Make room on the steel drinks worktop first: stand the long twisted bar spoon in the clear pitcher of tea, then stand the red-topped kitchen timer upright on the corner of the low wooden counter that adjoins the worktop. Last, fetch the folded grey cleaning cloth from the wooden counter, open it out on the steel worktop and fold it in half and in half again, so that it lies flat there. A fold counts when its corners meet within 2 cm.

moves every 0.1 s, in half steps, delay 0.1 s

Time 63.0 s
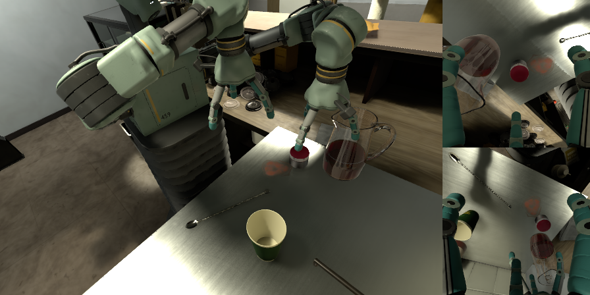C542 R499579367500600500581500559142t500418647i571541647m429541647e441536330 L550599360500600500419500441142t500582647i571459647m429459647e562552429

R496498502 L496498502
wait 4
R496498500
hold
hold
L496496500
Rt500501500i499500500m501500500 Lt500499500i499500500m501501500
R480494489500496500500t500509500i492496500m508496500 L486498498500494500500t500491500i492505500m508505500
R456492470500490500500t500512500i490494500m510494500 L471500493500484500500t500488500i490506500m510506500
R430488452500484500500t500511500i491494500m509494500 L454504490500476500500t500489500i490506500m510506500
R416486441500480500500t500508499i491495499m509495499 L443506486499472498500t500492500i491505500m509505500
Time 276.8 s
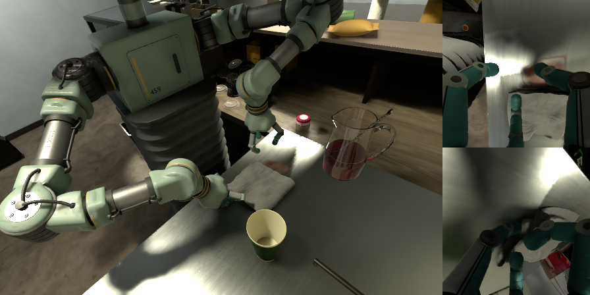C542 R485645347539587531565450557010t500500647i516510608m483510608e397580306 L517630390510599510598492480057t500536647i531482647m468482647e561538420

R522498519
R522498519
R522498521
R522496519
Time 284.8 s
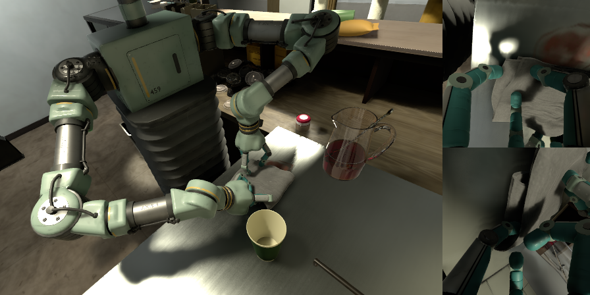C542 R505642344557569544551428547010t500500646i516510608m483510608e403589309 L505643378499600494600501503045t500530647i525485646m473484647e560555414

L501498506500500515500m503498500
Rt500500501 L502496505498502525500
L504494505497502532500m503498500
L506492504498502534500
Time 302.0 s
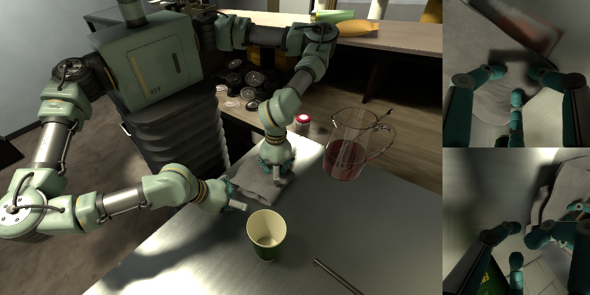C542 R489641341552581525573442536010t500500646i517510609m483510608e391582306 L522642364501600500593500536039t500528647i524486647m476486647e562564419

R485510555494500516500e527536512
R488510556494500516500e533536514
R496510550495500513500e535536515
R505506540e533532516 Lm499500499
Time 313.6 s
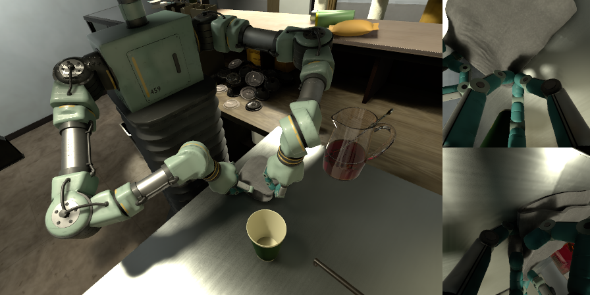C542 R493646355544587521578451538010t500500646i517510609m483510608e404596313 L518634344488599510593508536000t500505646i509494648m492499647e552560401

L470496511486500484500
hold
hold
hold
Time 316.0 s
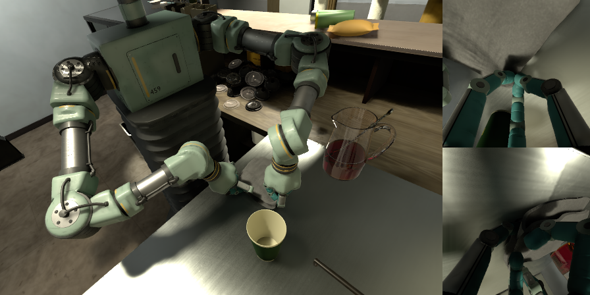C542 R493646355544587521578451538010t500500646i517510609m483510608e404596313 L520640339495600504593503536000t500505646i509494648m492499647e550563399

L503514497
L504514498t500475482i466520470
L502510499t500484488i475515479m525511480
Lt500503497i494504493m505499494
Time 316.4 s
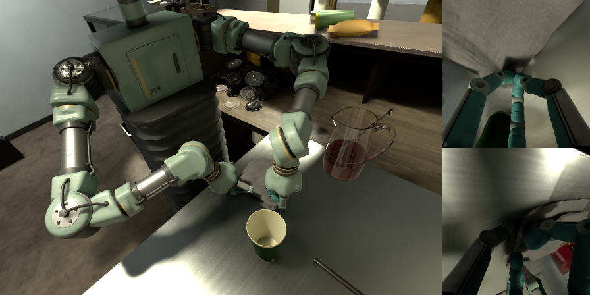C542 R493646355544587521578451538010t500500646i517510609m483510608e404596313 L520642338495600504593503536000t500505646i509494647m492499647e549564399

Lt500515500i509495499m490491499
L501504502t500518502i512493500m487489501
Lt500517503i513492502m487487502
Lt500507501i512494501m492493501
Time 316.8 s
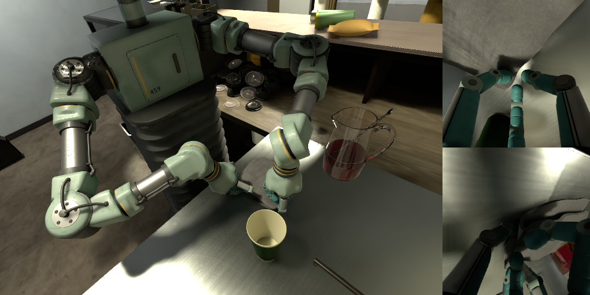C542 R493646355544587521578451538010t500500646i517510609m483510608e404596313 L521643338495600504593503536026t500522647i517490646m482490646e549565399

Li508496501m498498500
Lt500499500
hold
Lm501501500
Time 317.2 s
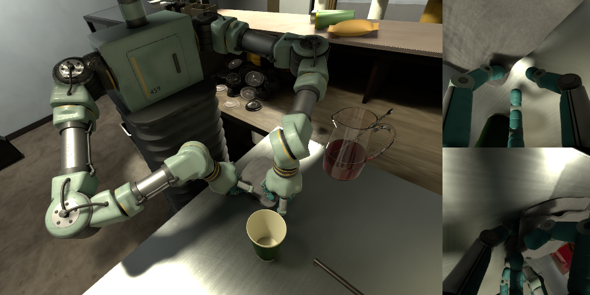C542 R493646355544587521578451538010t500500646i517510609m483510608e404596313 L521643338495600504593503536034t500523647i524486646m479488646e549565399

Li501500501
Li500501501
Li499501501
Li498501500
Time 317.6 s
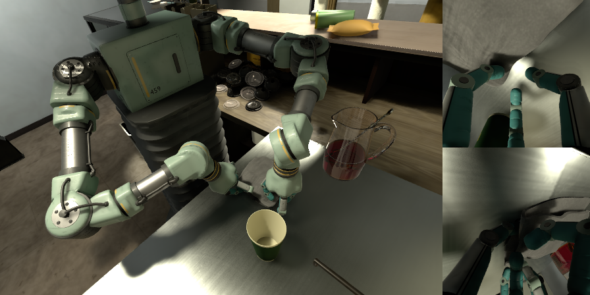C542 R493646355544587521578451538010t500500646i517510609m483510608e404596313 L521643338495600504593503536033t500523647i523487647m480488646e549565399

Li498502500
L499496503i498502500
L500486500i498502500
L502472499i498501500
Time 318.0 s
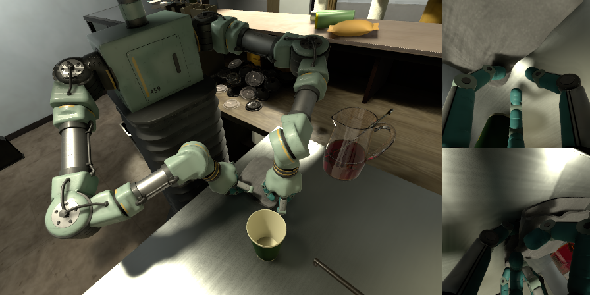C542 R493646355544587521578451538010t500500646i517510609m483510608e404596313 L521642338495600504593503536031t500523647i521488647m480488646e549564399

L499464503i498501499
L494464511498500496500
L488472521495500494500
L482484528494500492500i500499500
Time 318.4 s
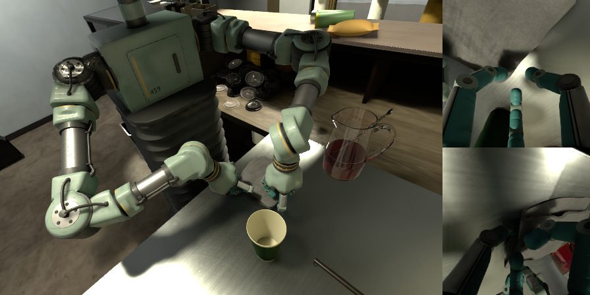C542 R493646355544587521578451538010t500500646i517510609m483510608e404596313 L520637339496600503593502536030t500523647i519489646m480488646e550561400

L480498529492500493500
L482510523
L490518516497500497500
L493524508
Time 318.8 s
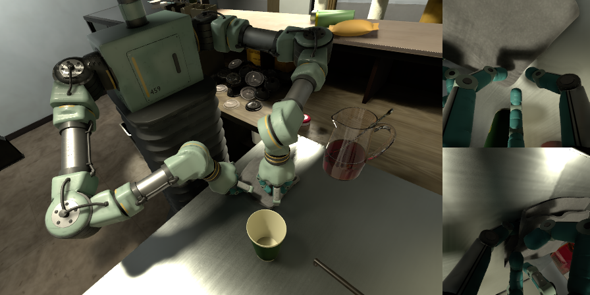C542 R493646355544587521578451538010t500500646i517510609m483510608e404596313 L518638343500600500593500536030t500523647i519488646m480488646e552561402

L497526503
L496524502
L498516501
hold
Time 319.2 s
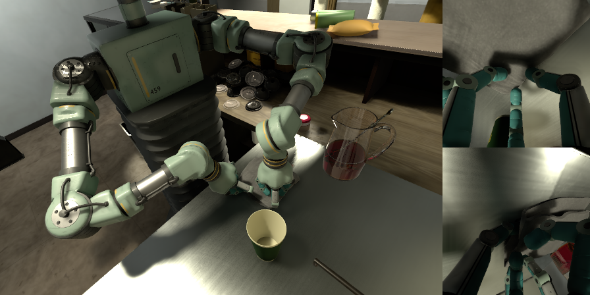C542 R493646355544587521578451538010t500500646i517510609m483510608e404596313 L517642343500600500593500536030t500523647i519489646m480488646e552564402

hold
hold
R496500502 Li501500501
R496496502
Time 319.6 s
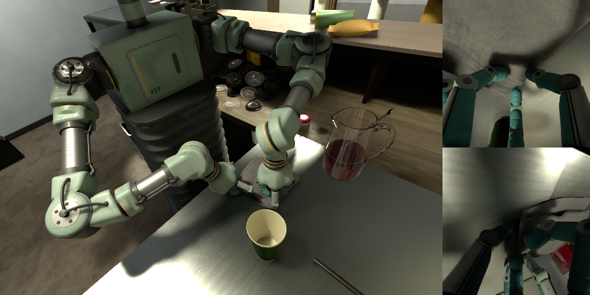C542 R493646355544587521578451538010t500500646i517510609m483510608e404596313 L517642343500600500593500535030t500523647i519489646m480488646e552564402

R494492501
R491490500t500490505 L499500503
R484492498t500492504
R477496497t500494503 Li501499501
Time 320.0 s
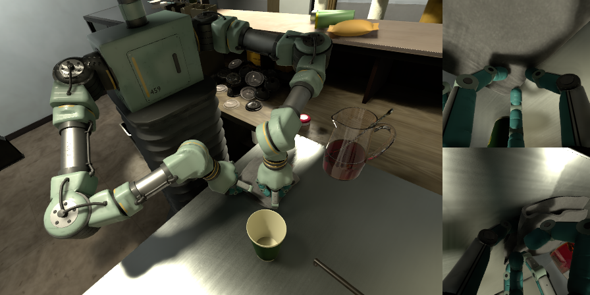C542 R492644355544587521579451538013t500495649i517510609m483510608e403595312 L517643343500600500593500535030t500523647i520489647m480488646e552564402

R470498496t500496502 Lm500501501
R467500495t500498501
R467500495t500499501 Lt500500499i501499500
R466498493 Li501498500
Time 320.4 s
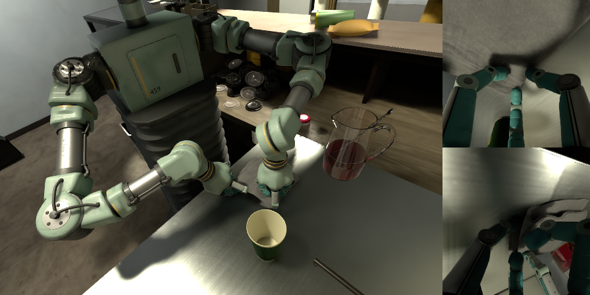C542 R488644354544587521579451538013t500495649i517510609m483510608e399594311 L517642343500600500593500535029t500523647i520489647m480489647e552564402

R468496492t500501500
R467492491
R464486483t500504498 Lt500500501
R462478478t500504497 Li502499501m500500499
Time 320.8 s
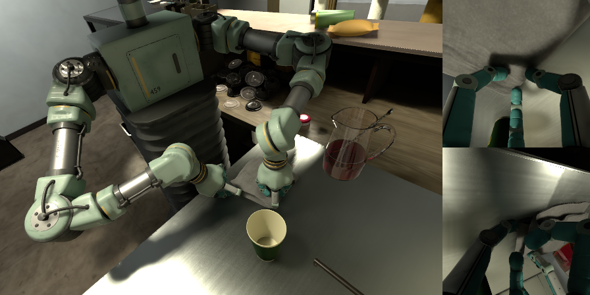C542 R482644352544587521579452538012t500496649i517510609m483510608e393594311 L517643343500600500593500535030t500523646i520489646m480489647e552564402

R458472471
R461470472
R470478478 Lt500501500m500499500
hold
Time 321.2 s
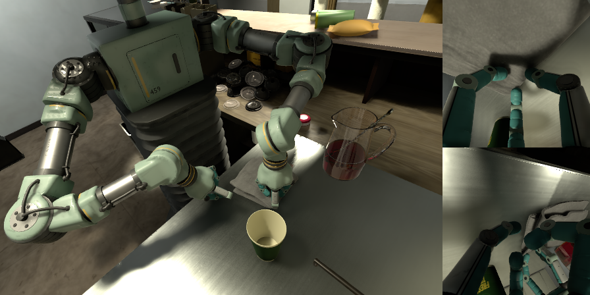C542 R476640348544587521579451538010t500500647i517510609m483510608e386590309 L517643343500600500593500536030t500523647i520489646m480489646e552564402

Li501498501
hold
hold
hold
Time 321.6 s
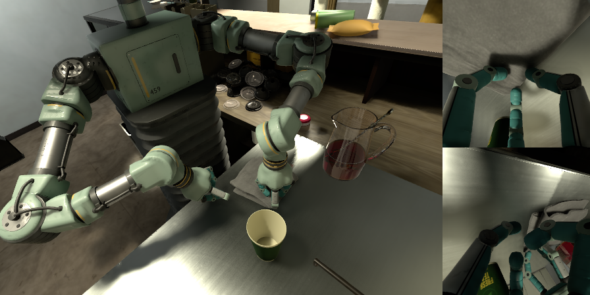C542 R476639347544587521579451538010t500500647i517510609m483510608e385589309 L517643343500600500593500536030t500523646i520488646m480488646e552564402

R505496531 L499484503t500505500i506496501m496498500
R513496558 L499468503t500509500i509494501m492496500
R519494581e556534512 L499454503t500510500i510494500
R523494590e563552524 L502450505t500504500m496498500
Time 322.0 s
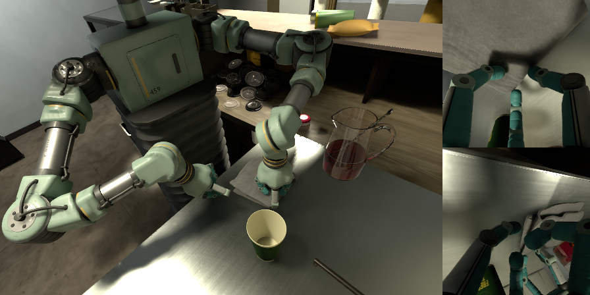C542 R477639353544587521579452538010t500500647i517510609m483510608e389592310 L517639343500600500593500536044t500530646i527484647m475485646e552562402

R528496591e569560531 L513452509506502504500i501500499
R531498589e575556534 L526460515516504510500t500498500i498502500
R540500585e581556538 L542474521528504518500i497502500
R547502580e585550543 L555488526535506524500
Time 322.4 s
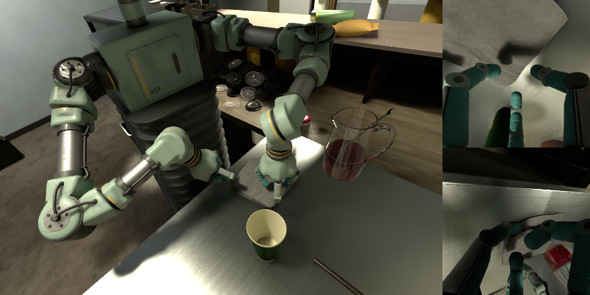C542 R482639367544588521579452538010t500500647i517510609m483510608e400600315 L521633345496600506594502534046t500530646i527484647m473485646e553558403

R554504577 L564498530541506528500
R557506573 L567500531541508528500
R559508572 L557506529536508527500
R559508568 L546512525530506522500
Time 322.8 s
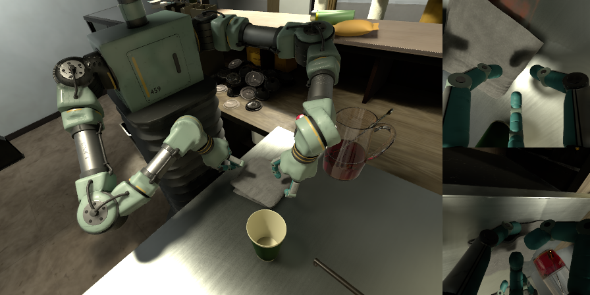C542 R491640378543588521579452538010t500500647i517510609m483510608e415606322 L531633350482594528594508532045t500530646i526485647m473485646e551557400

R555512563 L529520520520504515500
R548514553 L515526515
R534518537 L507532510
R521520523 L500534509
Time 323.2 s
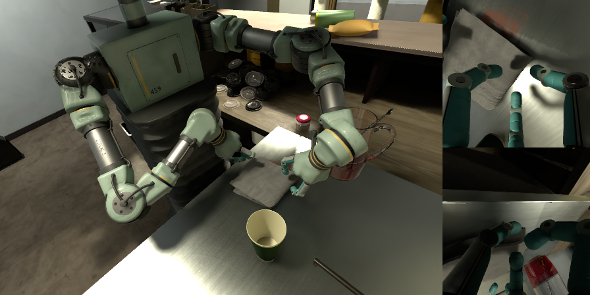C542 R499643387543588521579452538010t500500647i517510609m483510608e425609328 L535637353476590537594512531045t500530646i526485647m473485646e549560398

R513522509e504510509 L499536507
R508520503e500508504 L499534507
R505514502e498504501 L498524505
hold
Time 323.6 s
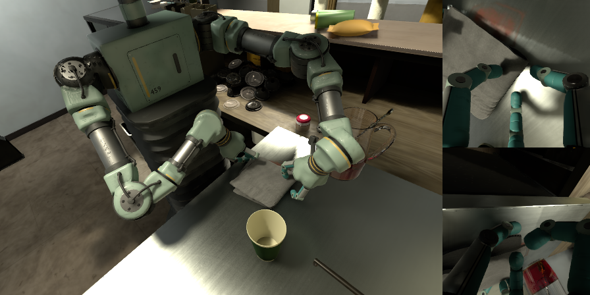C542 R501646388544588521579452538010t500500647i517510609m483510608e426611330 L535643353476590537594512531045t500530646i526485647m473485646e549564398

hold
hold
hold
Rt500500501
